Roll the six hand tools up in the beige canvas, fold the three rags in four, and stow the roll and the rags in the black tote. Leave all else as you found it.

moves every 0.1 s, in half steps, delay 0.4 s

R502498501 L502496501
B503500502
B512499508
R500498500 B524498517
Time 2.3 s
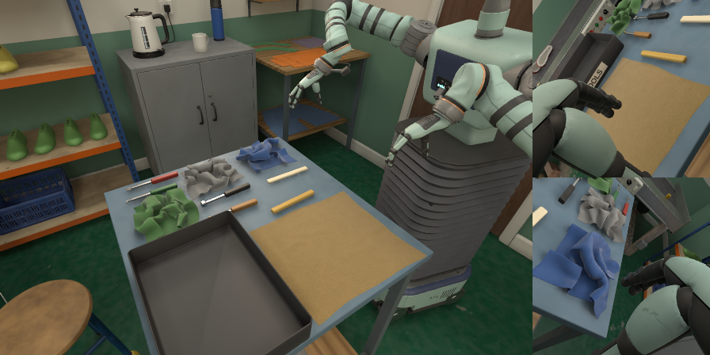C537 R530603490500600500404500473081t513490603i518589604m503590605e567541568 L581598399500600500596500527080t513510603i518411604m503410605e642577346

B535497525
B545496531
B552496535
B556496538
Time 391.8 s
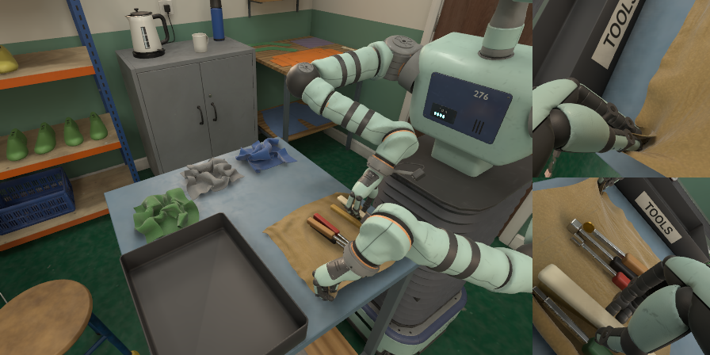C537 R555632388500600500414500448013t513522604i517547605m503548605e521566446 L528636333514599502598486512000t514464606i520457606m506460606e616608328

R461500483497494501500
R469502485498496499500
R479506489500498500500
R488508493
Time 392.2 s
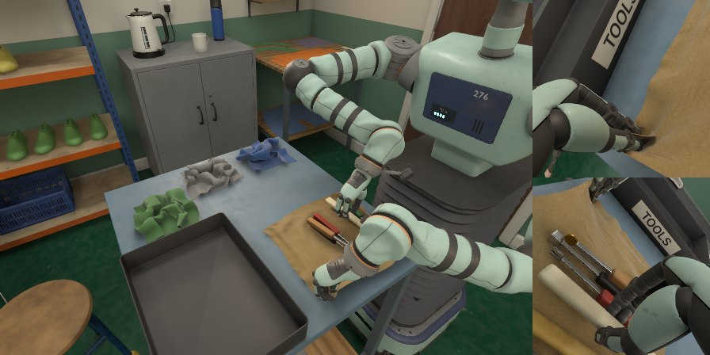C537 R546630384500600501417500444013t513522604i517547605m503548605e519565451 L528636333514599502598486512000t514464606i520457606m506460606e616608328

R497504498
hold
hold
R498500499
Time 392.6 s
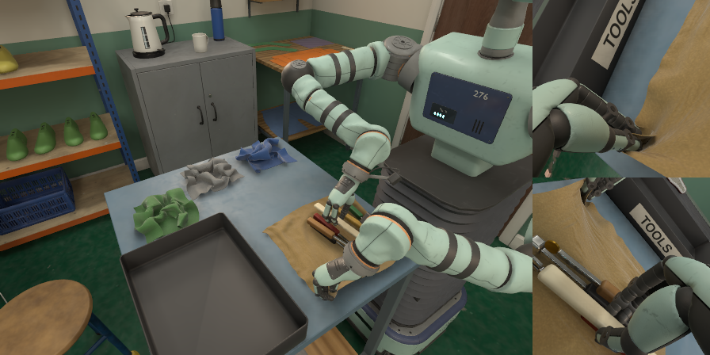C537 R539632381500600500419500442013t513522604i517547605m503548605e518567454 L528636333514599502598486512000t514464606i520457606m506460606e616608328

R495504497
R497506498
R500506500t500519494
R502504501
hold
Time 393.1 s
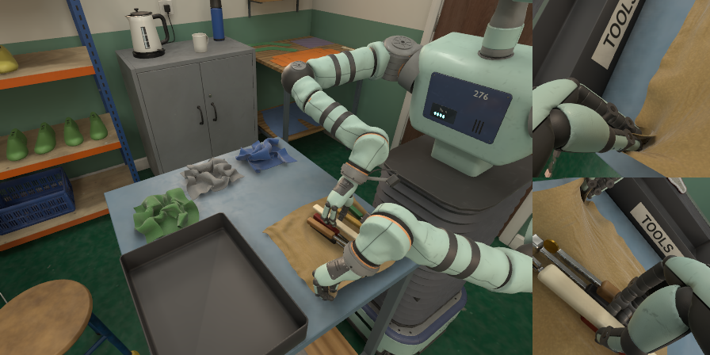C537 R538633380500600500419500442013t513522604i517547605m503548605e518568454 L528636333514599502598486512000t514464606i520457606m506460606e616608328

hold
R502504501t500515496i500491496m500496498 L500498500
R503504502t500505499i500497499m500499500
Rt500499500i500501500m500501500
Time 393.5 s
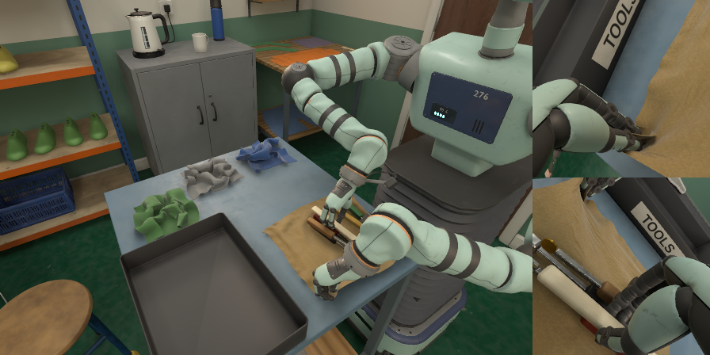C537 R538634380499600500419500442013t512522604i517547605m503548605e519569454 L528636333514599502598486512000t514464606i520457606m506460606e616608328

Rt500499500i500502500m500502500
Rt500499500i500502500m500503500
Rt500499500i500503500m500504501
Rt500497499i500504500m500506501
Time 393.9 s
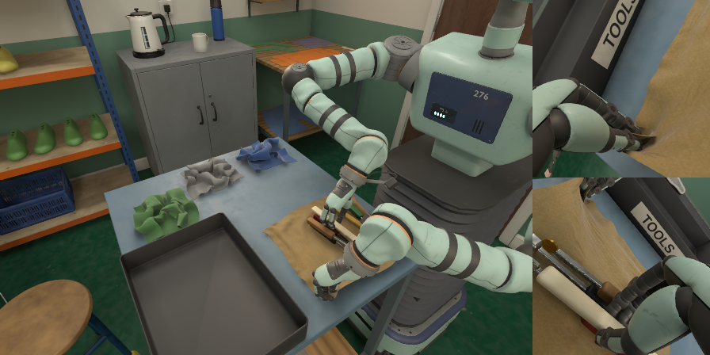C537 R538634380499600500419499442015t512520605i517547605m503548605e519569454 L528636333514599502598486512000t514464606i520457606m506460606e616608328

Rt500498499m500506501
Rt500501500m500507502
hold
Rt500502500m500506502
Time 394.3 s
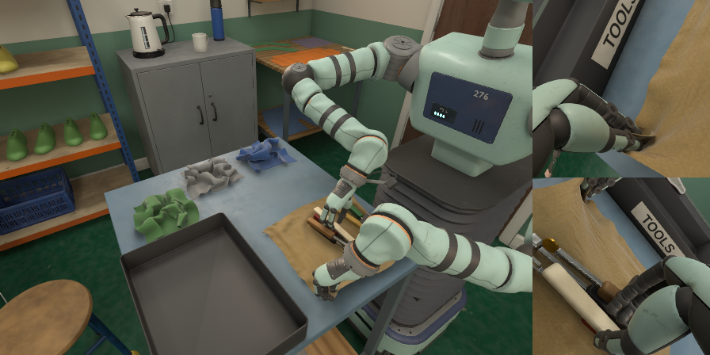C537 R538634380499600500419499442018t512519605i517550605m503549604e519569454 L528636333514599502598486512000t514464606i520457606m506460606e616608328

Rm500506502
R502498501t500501500
R502490501
R497484501501498498500
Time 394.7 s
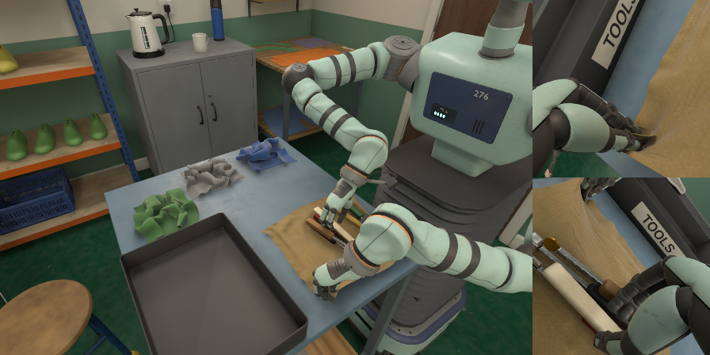C537 R538634380499600500419499442021t512519604i517552605m503552604e519569454 L528636333514599502598486512000t514464606i520457606m506460606e616608328

R493478500500496500500
R485480498500494500500t500501500i500504500
R474488496500490500500t500502500m500499499
R473496495500490500500i501503500
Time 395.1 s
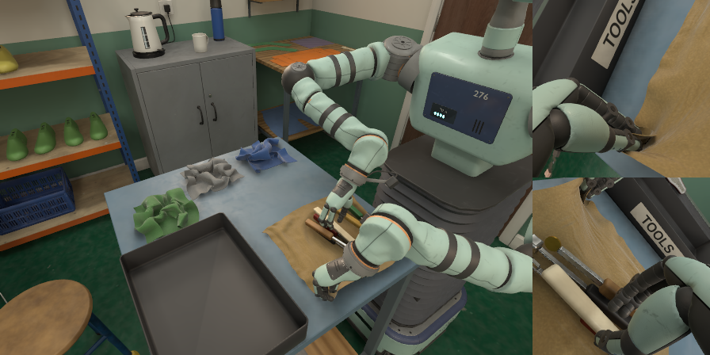C537 R538633380500600500419500441023t512520604i517552605m503557606e518568454 L528636333514599502598486512000t514464606i520457606m506460606e616608328

R479498496500492500500
R487498499
hold
R502496501
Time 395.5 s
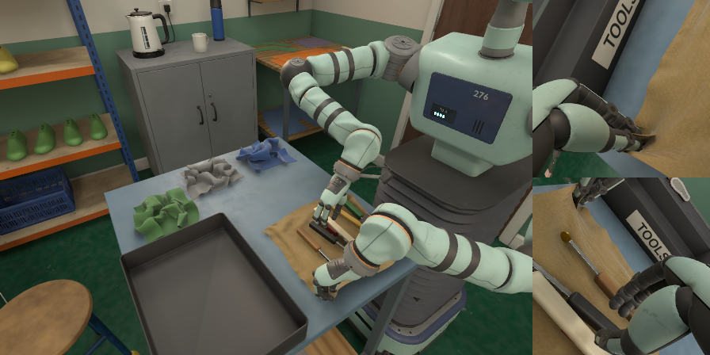C537 R534630379500600500423500437023t512521604i517556605m503557605e518566457 L528636333514599502598486512000t514464606i520457606m506460606e616608328

hold
hold
R496498495502500497500t500499500i500502500m500502500
R490500489506504490500
R485500483512508484500i500502500
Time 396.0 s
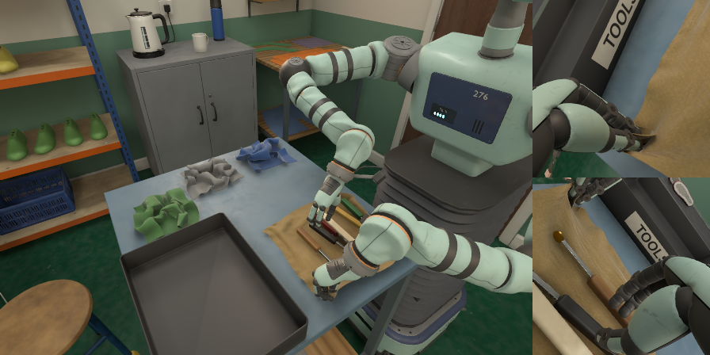C537 R531630378500600500424500435022t512521604i518556605m503556605e517566459 L528636333514599502598486512000t514464606i520457606m506460606e616608328

R476500478516510482500m500501500
R474500474517510477500
R475502475517510477500
R481506481513508482500
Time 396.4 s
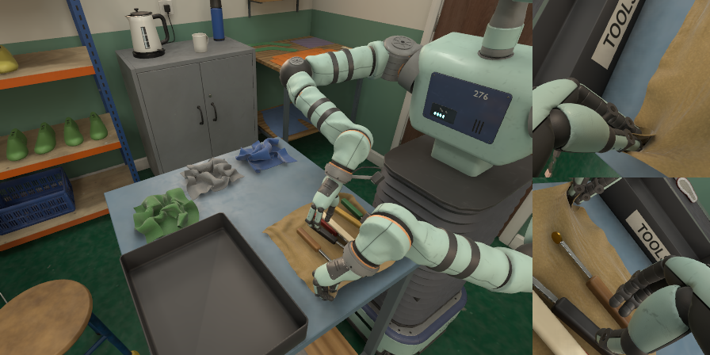C537 R530631377504600503423504436024t512521604i518558605m503558605e517566458 L528636333514599502598486512000t514464606i520457606m506460606e616608328

R489512488507506488500
R495518497504502493500
R502520501503500495500
R506514506
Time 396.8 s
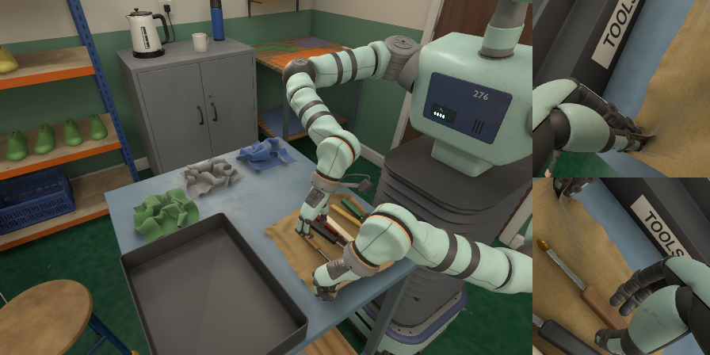C537 R525632372521597515421525444026t512521604i518559605m503558605e519565450 L528636333514599502598486512000t514464606i520457606m506460606e616608328

R511506509500496500500
R514500511
R517498511500496500500
R517498511500494500500
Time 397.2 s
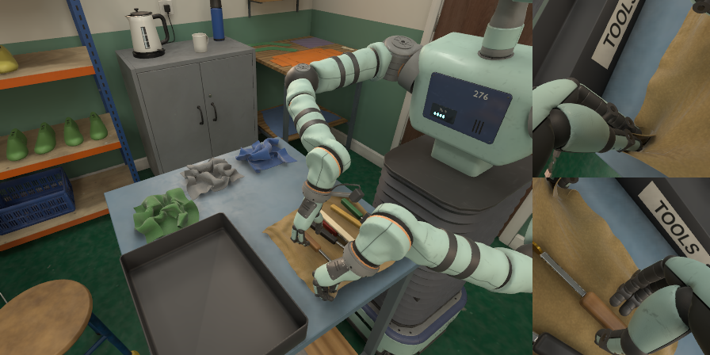C537 R523636370528594519422534447026t512521604i518559605m503558605e521568447 L528636333514599502598486512000t514464606i520457606m506460606e616608328

R514496511
R514496511500496500500
R515498510500494500500
R515498510
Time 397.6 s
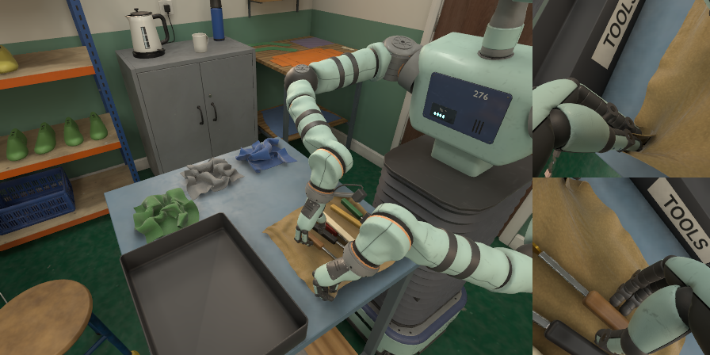C537 R526637372528594520424534445026t512521604i518559605m503559605e520568449 L528636333514599502598486512000t514464606i520457606m506460606e616608328

R512496510500496500500
R509496508
hold
hold
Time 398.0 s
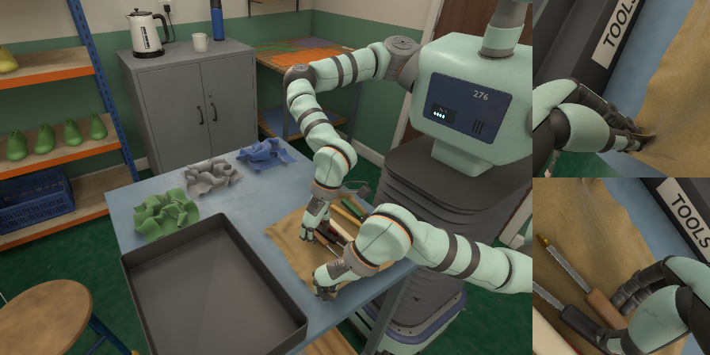C537 R529637374527594521426534442026t512521604i518559605m503559605e520568450 L528636333514599502598486512000t514464606i520457606m506460606e616608328

hold
R505496503500502500500
R507492504499504502500
R505482503498502503500
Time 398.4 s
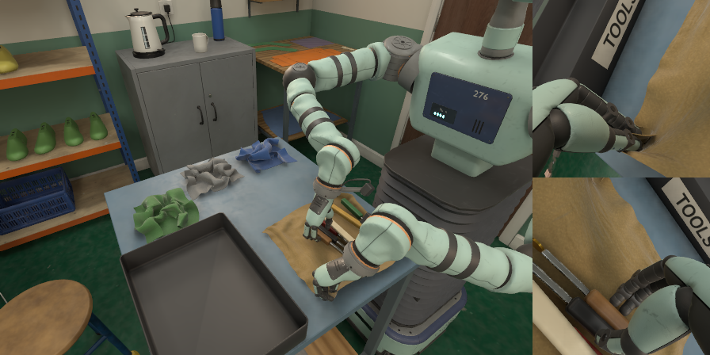C537 R530637376526594521427534441026t512521604i518559605m503559605e519568451 L528636333514599502598486512000t514464606i520457606m506460606e616608328

R502472501496500507500
R505468503495500508500
R514470508492500509500
R530478516490500512500e496480510
R547488527489500514500
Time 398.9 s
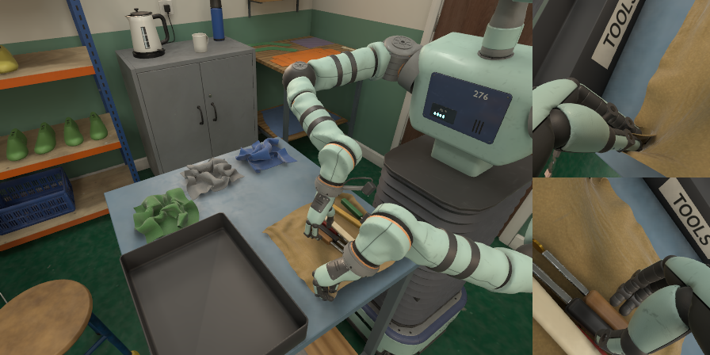C537 R531635376526595520426532442026t512521604i518559605m503559605e519567451 L528636333514599502598486512000t514464606i520457606m506460606e616608328

R558492532488498516500
R561494534487498518500
R560496533487498518500
R556498531489498514500
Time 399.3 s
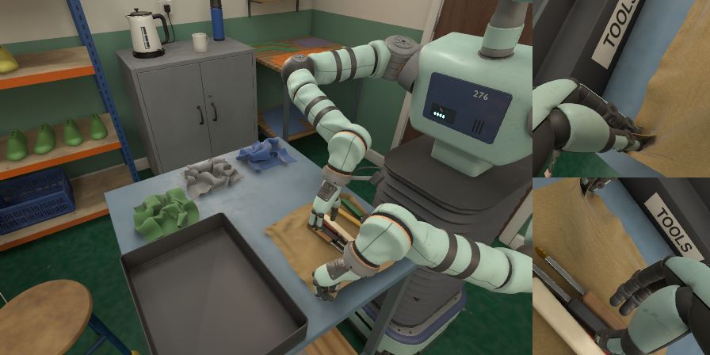C537 R535630378516598513423521440026t512521604i518559605m503559605e518562454 L528636333514599502598486512000t514464606i520457606m506460606e616608328

R544506523492500509500
R532514517497500505500
R520518513
R511516509
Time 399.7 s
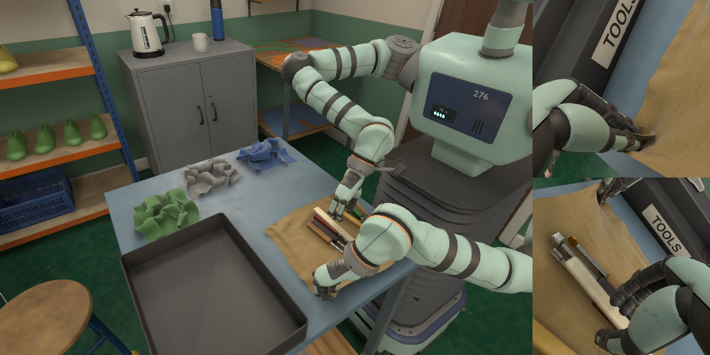C537 R546629384505600504422506437026t512521604i518559605m503559605e518561453 L528636333514599502598486512000t514464606i520457606m506460606e616608328

hold
R503500502
hold
hold
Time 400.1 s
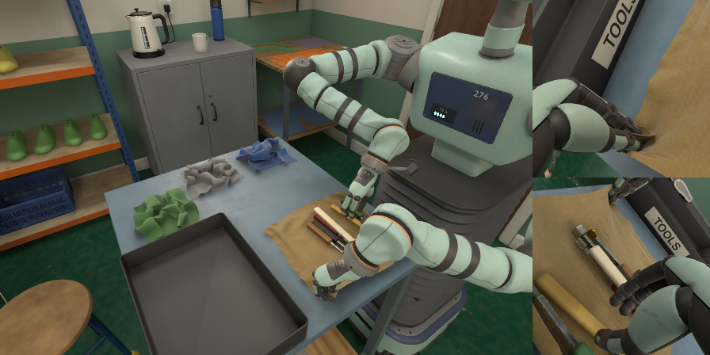C537 R553632388500600500422500437026t512521604i518559605m503559605e519565451 L528636333514599502598486512000t514464606i520457606m506460606e616608328

hold
R499502497t500501500i500498500m500498500
R500508493t501504500i500497500m500499500
R500512493t500501500i500498500m500499500
R500514496t501506499i500496499m500498500
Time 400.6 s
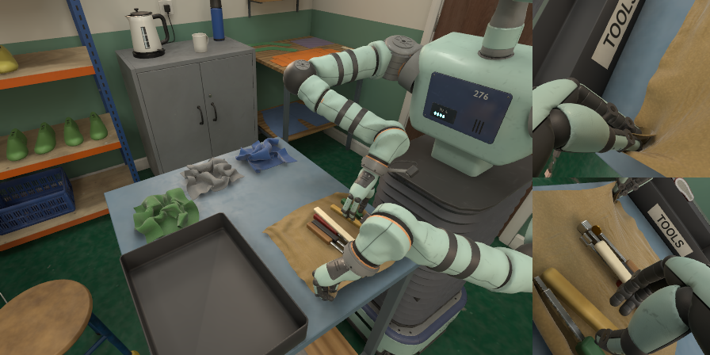C537 R554633388500600500422500437026t512521604i518559605m503559605e519566450 L528636333514599502598486512000t514464606i520457606m506460606e616608328

R501514498t500499500i500501500m500499500
R502512501i500501500
R503506502t500496501
Rt500497501
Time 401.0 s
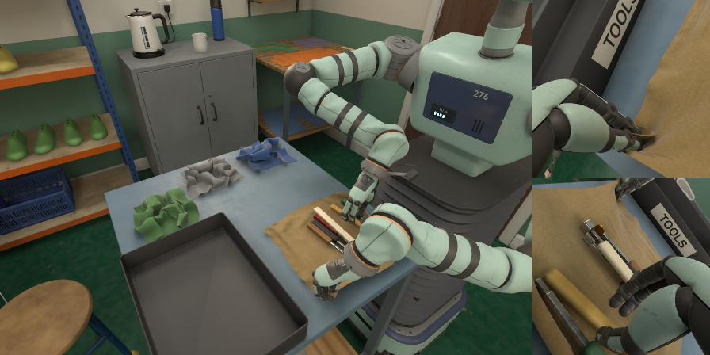C537 R554636387500600500422500437022t513523604i518556605m503558605e520567450 L528636333514599502598486512000t514464606i520457606m506460606e616608328

hold
hold
Rt500501500m500499500
Rt500506500i500496500m500496500
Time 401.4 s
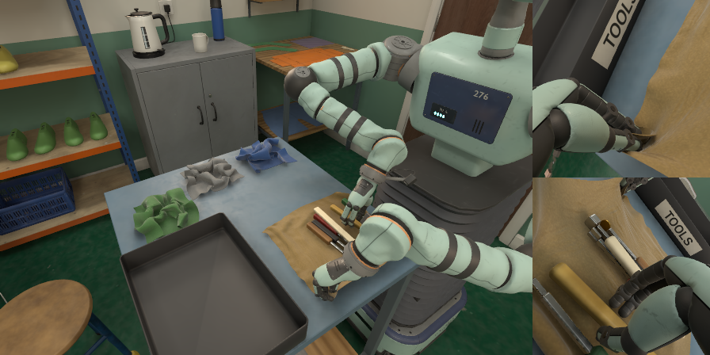C537 R554639387500600500422500437021t513523604i518556605m503556605e520570449 L528636333514599502598486512000t514464606i520457606m506460606e616608328

hold
Rt500505500i500496500m500495500
Rt500505500i500496500m500495500
Rt500500499i500495500m500501500
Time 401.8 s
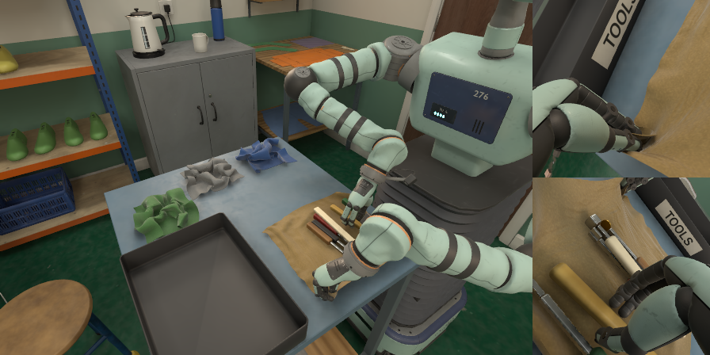C537 R554639387500600500422500437021t513522605i518556605m503556605e520570449 L528636333514599502598486512000t514464606i520457606m506460606e616608328

Rt501507498i500498499m500499499
Rt501514495i500494497m500496498
Rt502521493i499490496m500494498
Rt502519493i499489496m501493497
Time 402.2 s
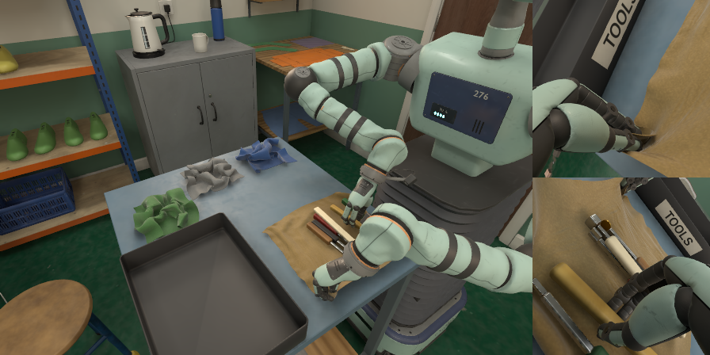C537 R554638387500600500422500437013t513526605i518552606m503552606e520570449 L528636333514599502598486512000t514464606i520457606m506460606e616608328

hold
Ri500488496
hold
hold
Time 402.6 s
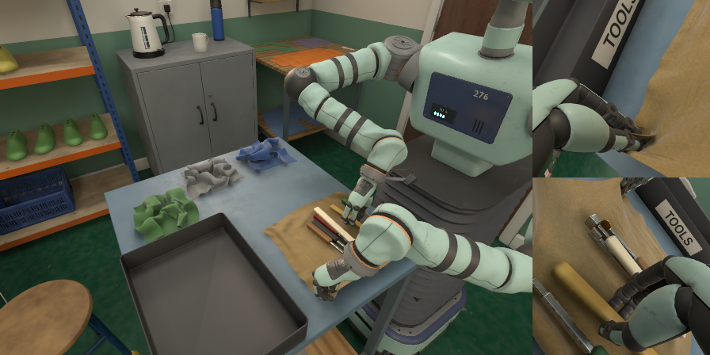C537 R554639387500600500422500437011t513529604i518552605m503552605e520570449 L528636333514599502598486512000t514464606i520457606m506460606e616608328

R500490500
R500480500
R498470499
R497460498
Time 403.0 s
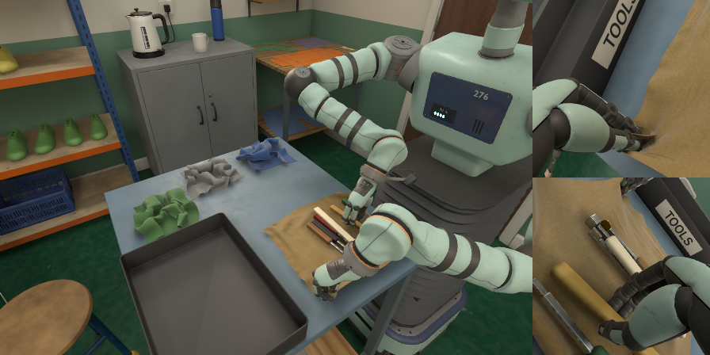C537 R554639387500600500422500437011t513529604i518552605m504552605e520570449 L528636333514599502598486512000t514464606i520457606m506460606e616608328

R485462490500502500500
R469474481
R458486473499502502500
R451492469499504502500
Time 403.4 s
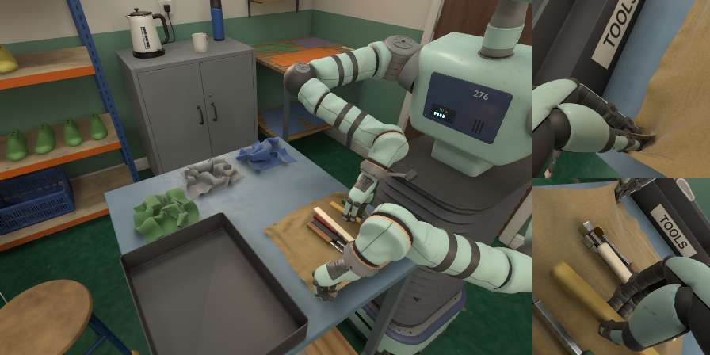C537 R553634386500600500423500437011t513529604i519552605m504552605e520567450 L528636333514599502598486512000t514464606i520457606m506460606e616608328

R449496468
R453496470500502500500
R461502476e500502500
R473510483e502506497
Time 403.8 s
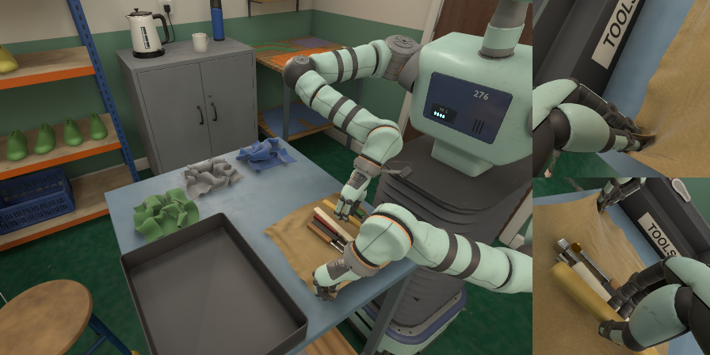C537 R545630381500600500421500438011t513529604i519552605m504552605e519563451 L528636333514599502598486512000t514464606i520457606m506460606e616608328

R483512489
R489512495
R494510499
hold
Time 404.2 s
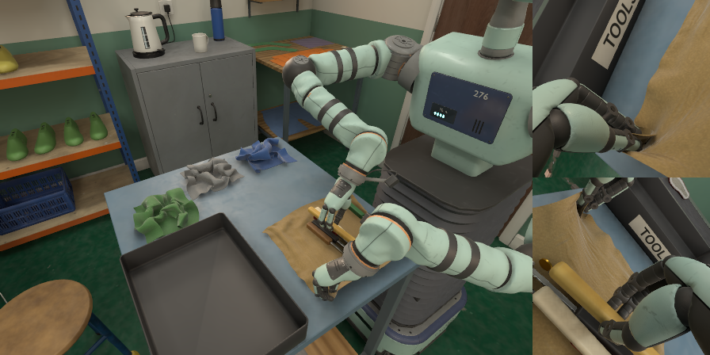C537 R535630375500600501421500439011t513529604i519552605m504552605e519563452 L528636333514599502598486512000t514464606i520457606m506460606e616608328

hold
R503498502
R502502501
R502504501
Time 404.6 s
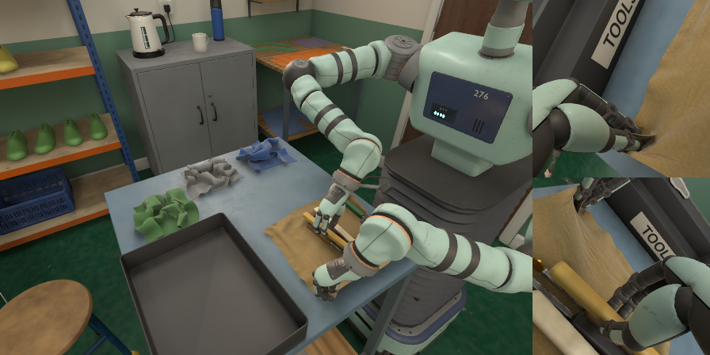C537 R533633374500600501421500439011t513529604i519552605m504552605e519565451 L528636333514599502598486512000t514464606i520457606m506460606e616608328

R502502501
R502500501500502500500
hold
hold
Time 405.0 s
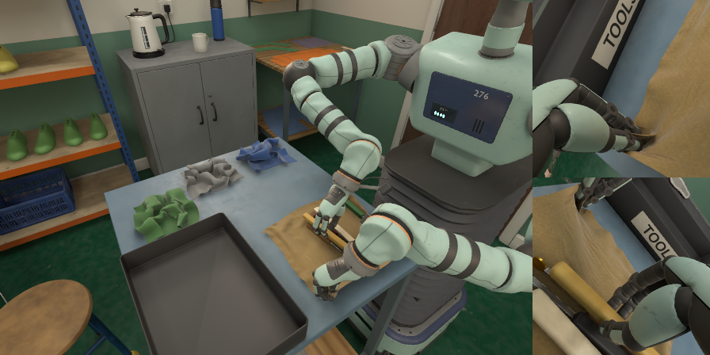C537 R533634374500600500421500439011t513529604i519552605m504552605e519566451 L528636333514599502598486512000t514464606i520457606m506460606e616608328

hold
Rt501509497i499494498m500496499
Rt499500500i500499500m500499500
Rt500499500i500501500m500501500
Rt500499500i500502500m500502500
Rt500499500i500503500m500503500
Rt500499500
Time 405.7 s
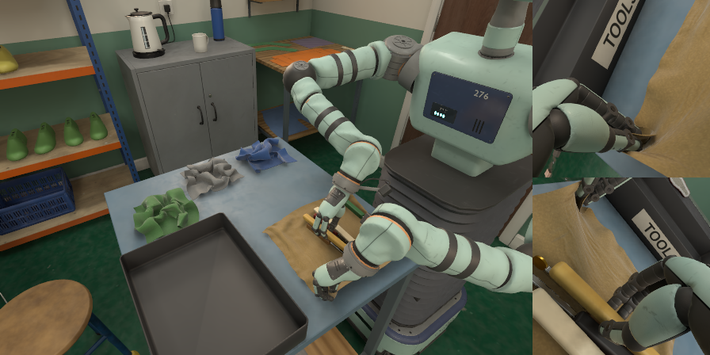C537 R533635374500600500420500440011t513528604i518552605m504552605e519567451 L528636333514599502598486512000t514464606i520457606m506460606e616608328

hold
Rt500498500i500499500
Rt500498500i499500500
Rt500498500
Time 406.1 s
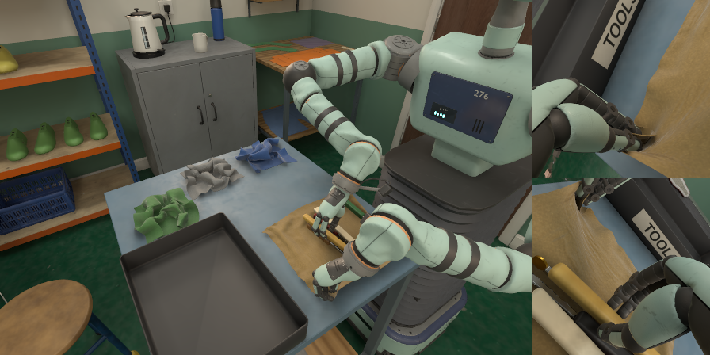C537 R533635374500600500420500440017t513526605i519555605m504556606e519567451 L528636333514599502598486512000t514464606i520457606m506460606e616608328

hold
Rm499500500
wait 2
R502488501
R502478501
R505474503
R509474508501500498500
R518480516502504497500
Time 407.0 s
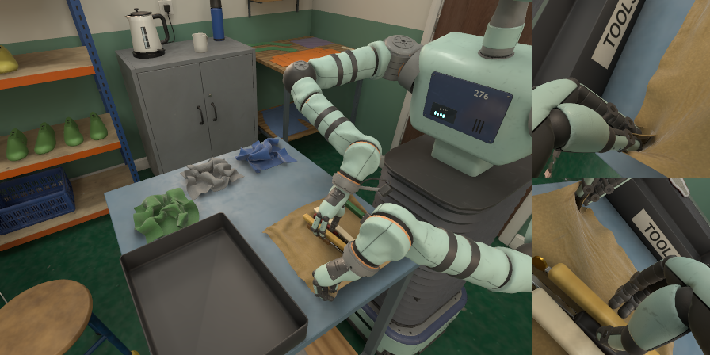C537 R533635374500600500420500440020t512523605i518555605m503556606e519567451 L528636333514599502598486512000t514464606i520457606m506460606e616608328

R528488527504508493500
R537492535506508490500
R546496540507510488500
R549498542507510488500
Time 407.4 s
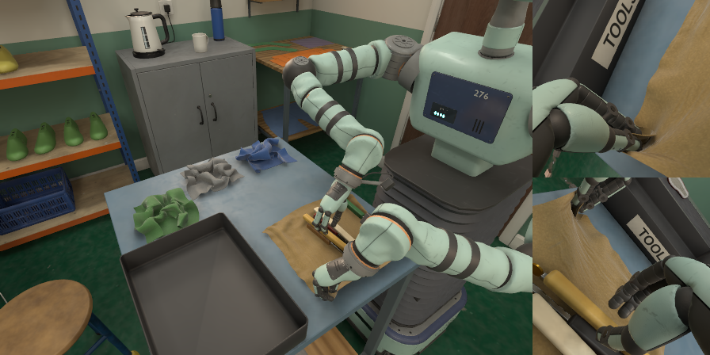C537 R534630375501600501420501440020t512523605i518555605m503556606e519563452 L528636333514599502598486512000t514464606i520457606m506460606e616608328

R548496544507510488500
R544496542509510489500
R542498538509510489500
R536508530505508492500
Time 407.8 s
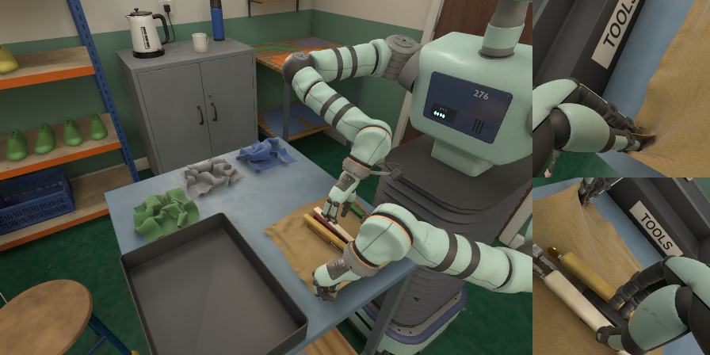C537 R542629381507600504417508445020t512523605i518555605m503556606e519561452 L528636333514599502598486512000t514464606i520457606m506460606e616608328

R525516520
R515516514501502498500
R511514509
hold
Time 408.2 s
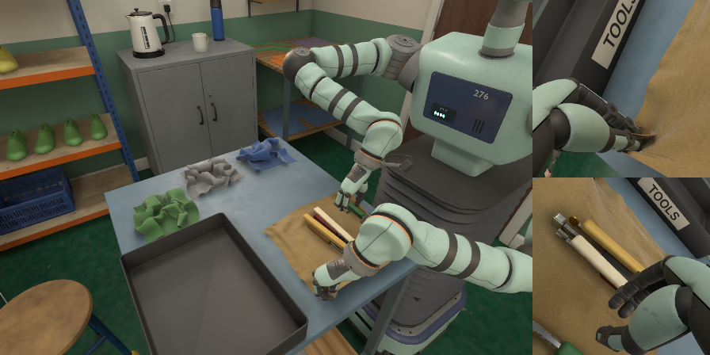C537 R552629391516598509414518453020t512523605i518555605m503556606e519558452 L528636333514599502598486512000t514464606i520457606m506460606e616608328

hold
hold
hold
hold
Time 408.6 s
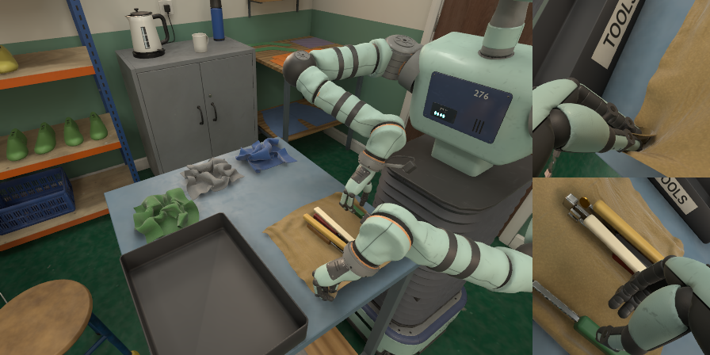C537 R556633394518598509413521455020t512523605i518555605m503556606e519561451 L528636333514599502598486512000t514464606i520457606m506460606e616608328

R499498502
hold
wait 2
R505504503500498500500t500499500i500501500m500501500
R508510505500494500500
